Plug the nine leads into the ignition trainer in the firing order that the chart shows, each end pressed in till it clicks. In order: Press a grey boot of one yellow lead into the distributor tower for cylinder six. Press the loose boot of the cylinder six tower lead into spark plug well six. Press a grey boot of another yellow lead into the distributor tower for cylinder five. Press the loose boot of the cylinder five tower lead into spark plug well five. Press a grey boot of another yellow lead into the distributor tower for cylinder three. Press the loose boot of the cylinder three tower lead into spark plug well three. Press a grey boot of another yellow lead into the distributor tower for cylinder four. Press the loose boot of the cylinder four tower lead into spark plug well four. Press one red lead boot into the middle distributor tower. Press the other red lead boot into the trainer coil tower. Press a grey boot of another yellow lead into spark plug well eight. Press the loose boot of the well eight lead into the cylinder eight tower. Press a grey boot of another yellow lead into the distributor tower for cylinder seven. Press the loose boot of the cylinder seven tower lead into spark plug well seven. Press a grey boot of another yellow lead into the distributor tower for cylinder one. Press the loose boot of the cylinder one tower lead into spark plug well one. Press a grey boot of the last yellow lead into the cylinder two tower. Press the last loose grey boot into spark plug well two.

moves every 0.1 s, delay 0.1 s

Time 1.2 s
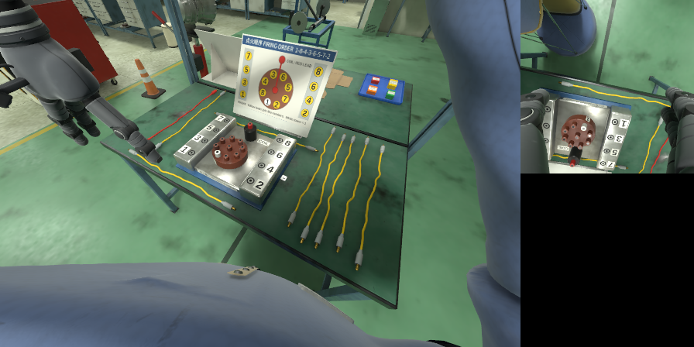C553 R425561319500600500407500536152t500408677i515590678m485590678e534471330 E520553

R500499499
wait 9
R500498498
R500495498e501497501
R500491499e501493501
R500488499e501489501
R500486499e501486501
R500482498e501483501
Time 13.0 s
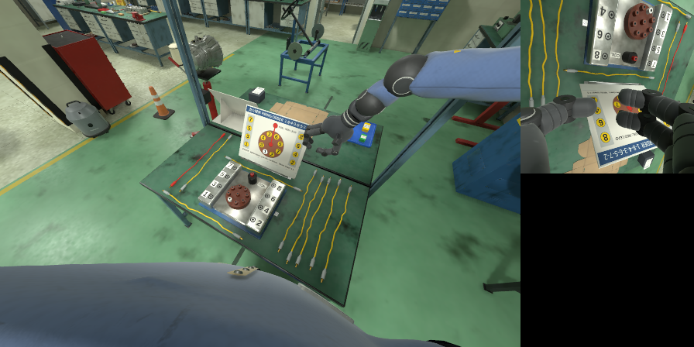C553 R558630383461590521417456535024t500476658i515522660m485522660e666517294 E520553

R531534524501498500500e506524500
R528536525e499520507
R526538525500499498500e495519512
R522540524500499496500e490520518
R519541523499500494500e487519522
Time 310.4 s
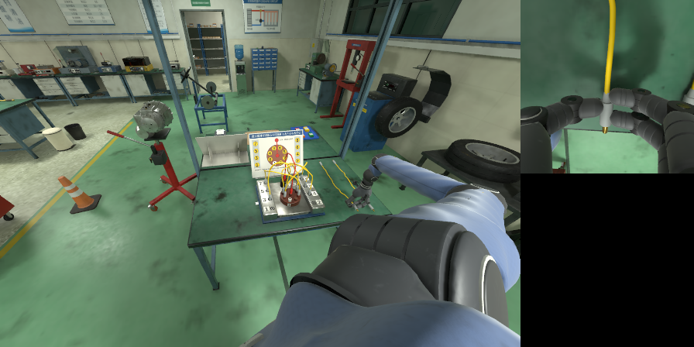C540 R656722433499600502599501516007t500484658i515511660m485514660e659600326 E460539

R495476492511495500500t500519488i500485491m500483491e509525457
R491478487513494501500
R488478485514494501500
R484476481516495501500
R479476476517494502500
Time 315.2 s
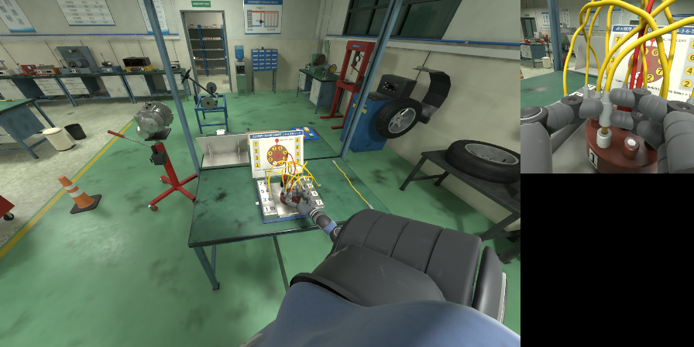C540 R548695436448508585586499552007t500484659i515511660m485514660e601680253 E460539

hold
hold
R499503499
R499507499
R499509499
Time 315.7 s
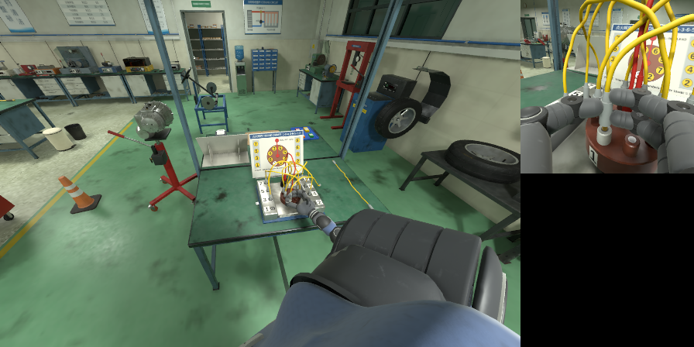C540 R549697436448508585586499552007t500484659i515511660m485514660e601680253 E460539

R499508500
R499510500
R499510500
hold
R499505500
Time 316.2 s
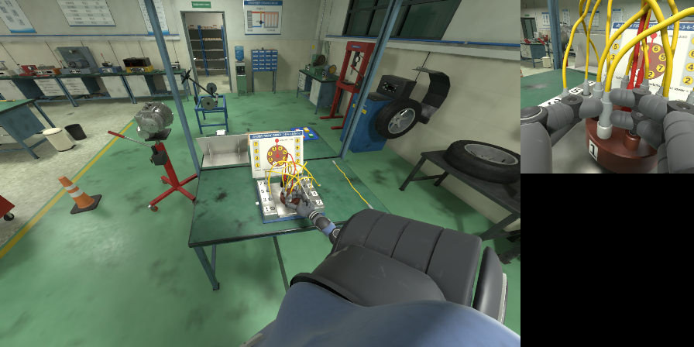C540 R549698436448508585585499552007t500484659i515511660m485514660e600681254 E460539

R499502500
R499498500
R499497500
hold
hold
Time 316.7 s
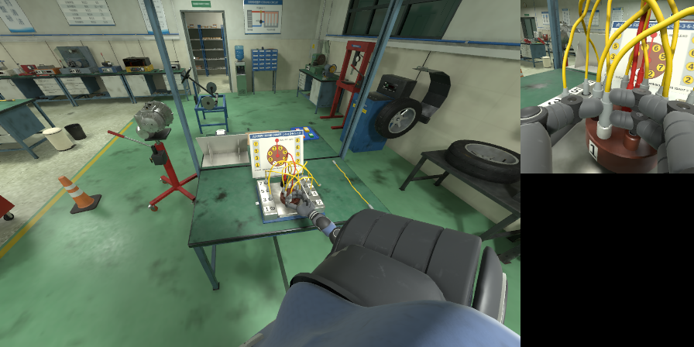C540 R549698435448508585586499552007t500484659i515511660m485514660e600680253 E460539

Rt500517489i500487492m500485492
Rt500507495i500496496m500495496
Rt500496499i500508499m500505499
Rt500492500i500512500m500509500
Rt500491501i500512501m500509500
Ri500507501
Rt500498500i500502500m500502500
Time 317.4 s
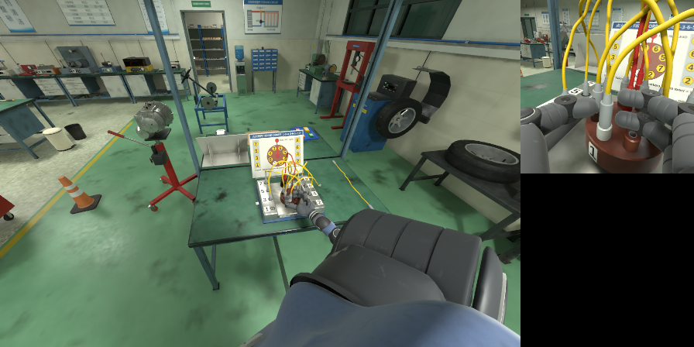C540 R549698436448508585586499552025t500476658i515523660m485522660e600680253 E460539

Rt500501500
R502498494i500499500
R507497486
R513494477
R518489469e514488472
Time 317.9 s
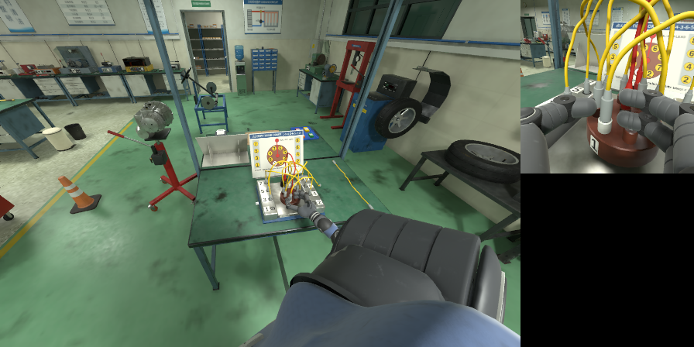C540 R551697432448508585586499552025t500476659i515523660m485523660e601680250 E460539

R521485463e516485466
R522482462e515483465
R521480465e513483467
R516479471e512485473
R510479481
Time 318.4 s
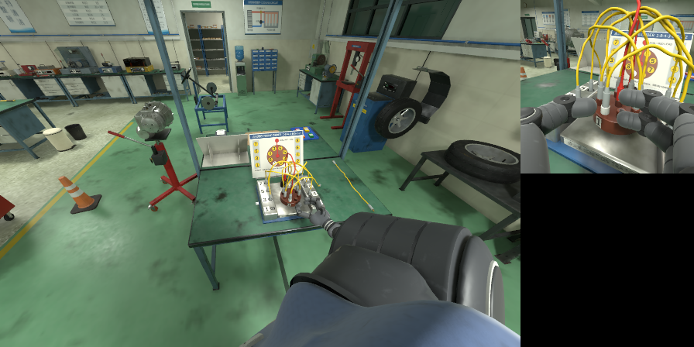C540 R563688412449509585586499551025t500476659i515523660m485523660e609670229 E460539

R504478492
R500483499
hold
R498498500
hold
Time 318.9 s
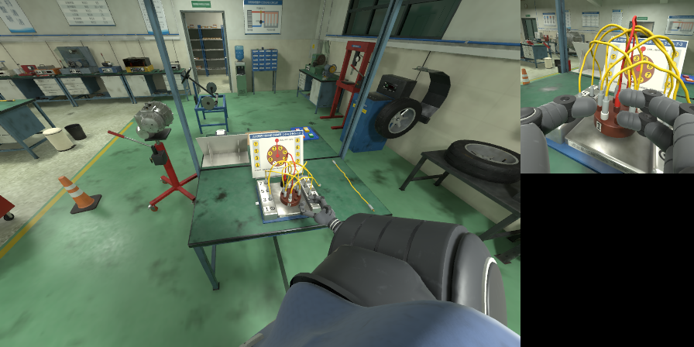C540 R564681410449508585586499552025t500476659i515523660m485523660e611668227 E460539

hold
hold
hold
R498499500
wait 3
B502499497
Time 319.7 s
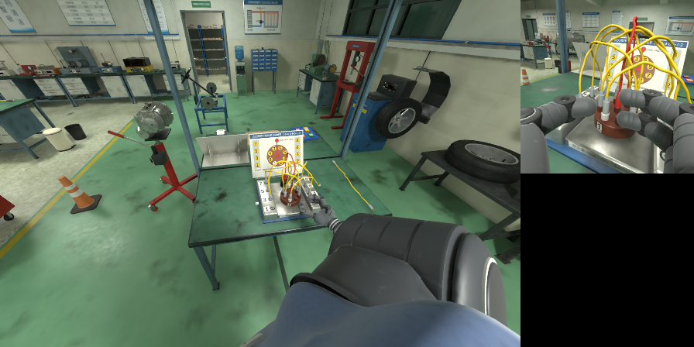C540 R564681410448508585586499552025t500476659i515523660m485523660e611668227 E460539

B509498489
B519497479
B529495467
B538492456
B546490447
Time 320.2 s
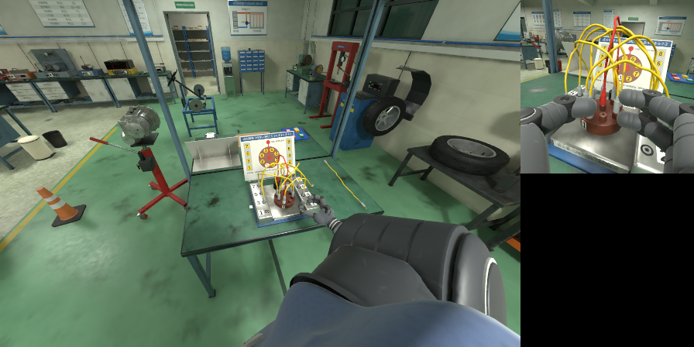C540 R563681411449508585586499552025t500476659i515523660m485523660e610669229 E460539

B553489439
B558487434
B562486428
B563485426
B565485425
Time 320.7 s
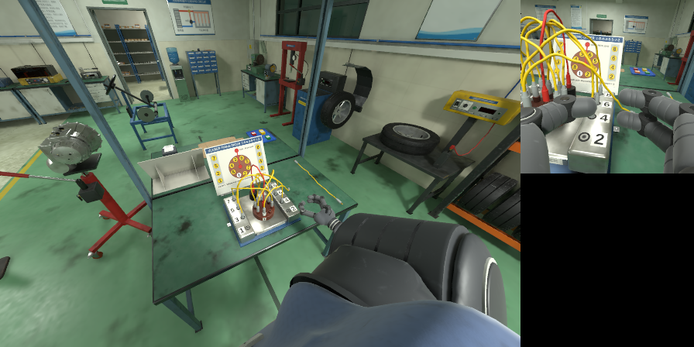C540 R564681410449508585586499552025t500476659i515523660m485523660e613668228 E460539

B563486428
B561486430
B556487436
B551489442
B543491451
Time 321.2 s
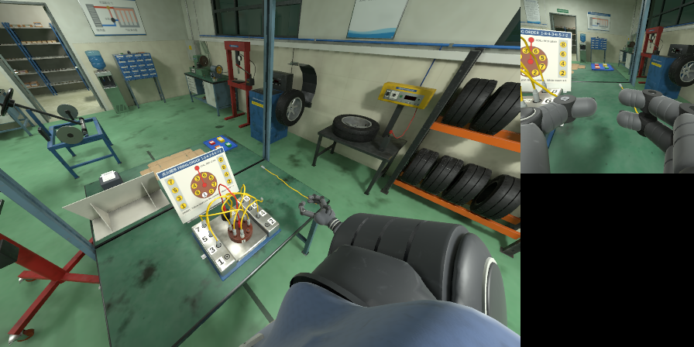C540 R564681410448508585585499552025t500476659i515523660m485523660e612668226 E460539

B534493461
B525495472
B515497483
hold
hold
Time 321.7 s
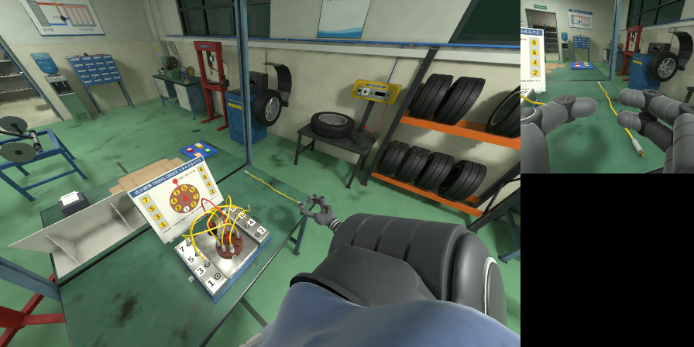C540 R564681409448508585586499552025t500476659i515523660m485523660e611668226 E460539

R501497499497487496500e523494527 B500500500
R501497502494473493500e543488554
R500500505494472492500e542488564
R495502506496475491500e533490563
R491502504497476491500e534483563
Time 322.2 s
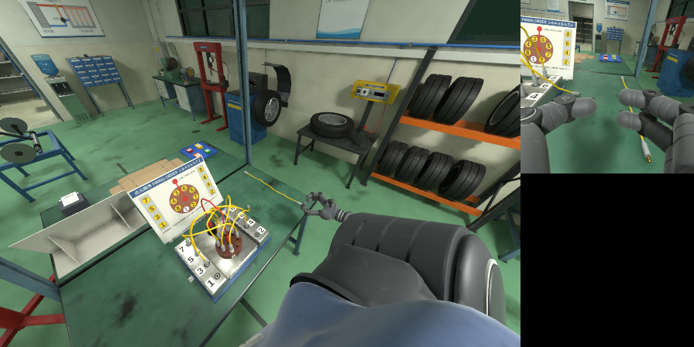C540 R563681410425518564565496576025t500476659i515523660m485523660e622665242 E460539

R487503503498477491500
R483507504499477490500
R481510505499477489500
R479512506500477489500
R476513506502477489500
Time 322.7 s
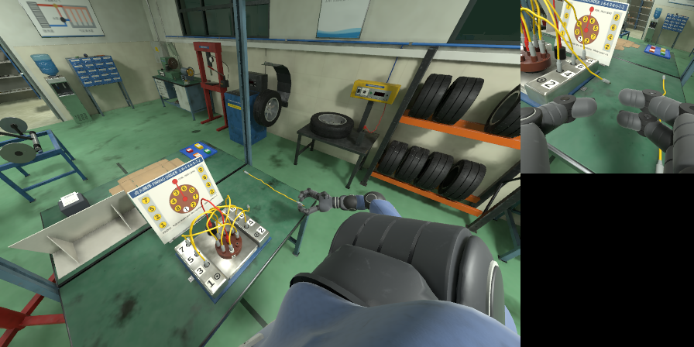C540 R554686412410533528527490596025t500476659i515523660m485523660e640653275 E460539

R474513506503477489500
R471511507505477488500
R468511507507476488500
R469509507507477489500
R472505507507480490500
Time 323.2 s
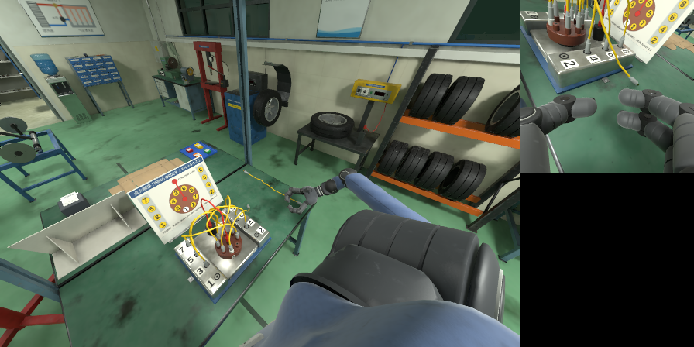C540 R538694415414550493481480596025t500476659i515523660m485523660e646634314 E460539

R473502507508482491500e488466560
R473501506508483493500e488460558
R477499505507486494500e488462551
R482497505506489496500e488471539
R483496504505490497500e486479533
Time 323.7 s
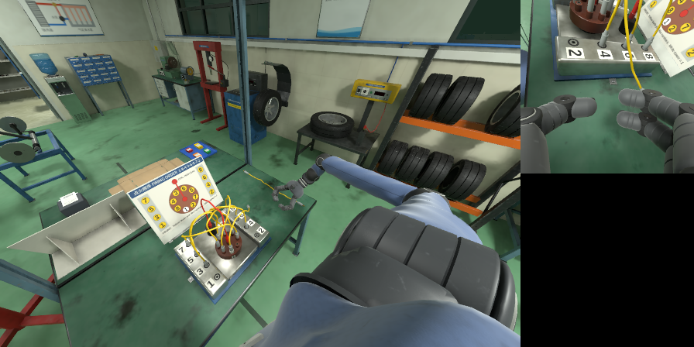C540 R525696418427563475449473582025t500476659i515523660m485523660e641615345 E460539

R483495504505490497500e482487529
R483495504505491497500
R483495505505491497500
R483496505504490497500
R482495506504489497500
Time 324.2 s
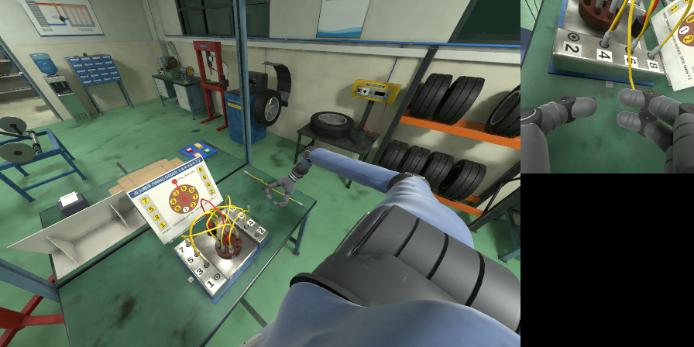C540 R516695422435569468433470568025t500476659i515523660m485523660e632609359 E460539

R482495506504490497500
R482495505504490497500
R483495505504490497500
R483495506504490497500e470499523
R483497505504490498500e473491524
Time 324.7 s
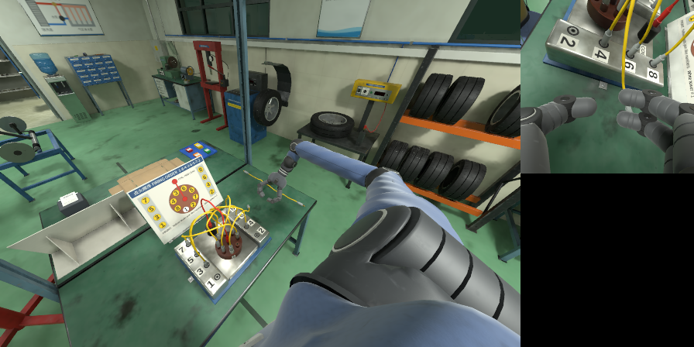C540 R507693425446575461420469552025t500476659i515523660m485523660e618612370 E460539

R486498506503491498500e475485524
R488499506502492497500e475484523
R488498506502492497500e474483523
R487499505503492498500e474485522
R487499506503492498500e474484520
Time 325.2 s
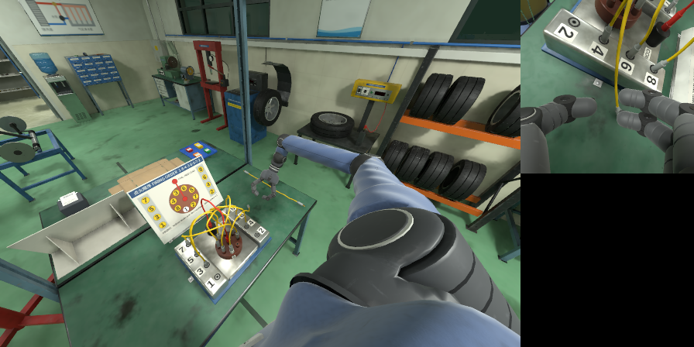C540 R499694429457579456411470534025t500476659i515523660m485523660e603602384 E460539

R488499505503492498500e473484520
R487499506502492497500e469484520
R485502509502492496500e462485521
R483503512502493496500e458485521
R482504511502494496500e457485520
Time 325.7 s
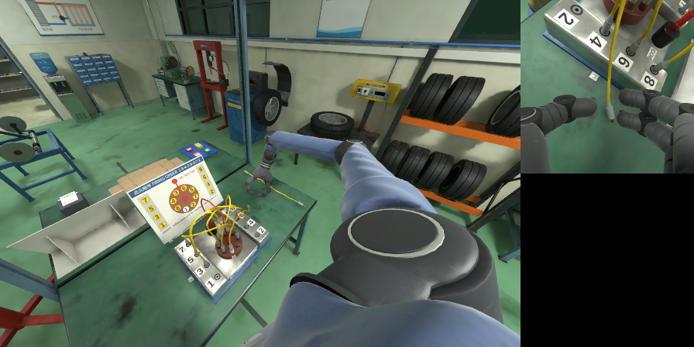C540 R493695434467582453406474521025t500476659i515523660m485523660e591594393 E460539

R483504511502494495500e454484519
R484506510501493495500e449485517
R485509508500492494500e440484517
R486512507500491493500e434483515
R487512506499491493500e427486512
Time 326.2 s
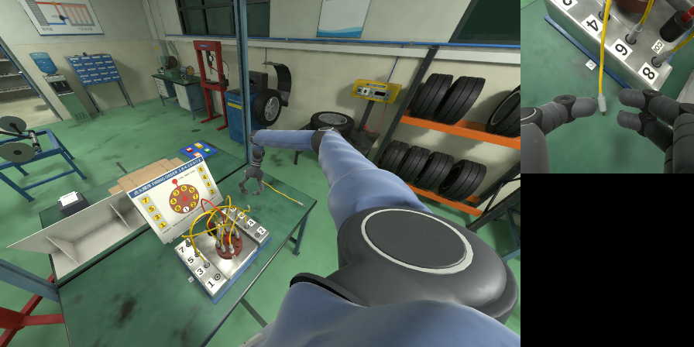C540 R484701441483584449402483506025t500476659i515523660m485523660e561583404 E460539

R487513506499491492500e418491507
R489515503500489491500e414497501
R494523494500486490500e414506494
R499530487500484489500e420515487
R501528485501489493500e449516490
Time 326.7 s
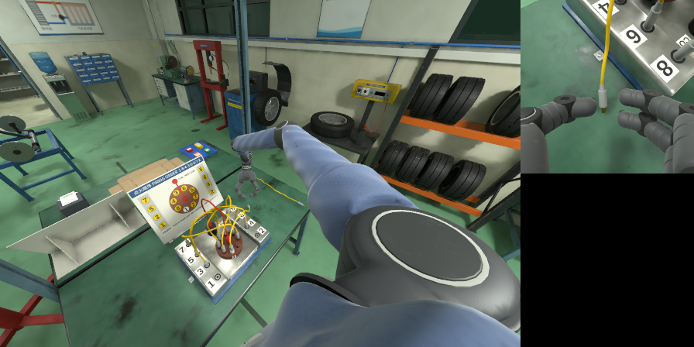C540 R481710442505584446401497487025t500476659i515523660m485523660e529580405 E460539

R502522487501496497500e477513493
R505513490e489510496
hold
hold
hold
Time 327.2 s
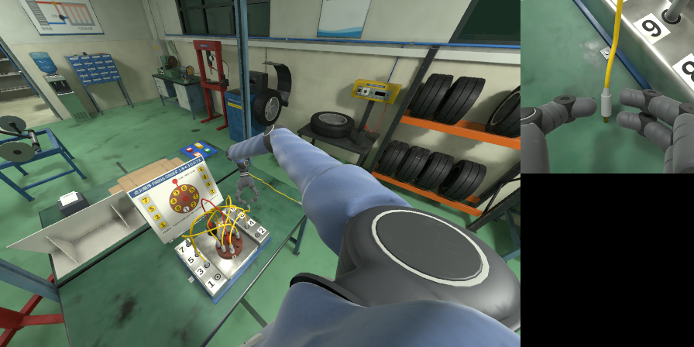C540 R482719439512584447402501480025t500476659i515523660m485523660e519583403 E460539

hold
hold
hold
R502498495
R502497495
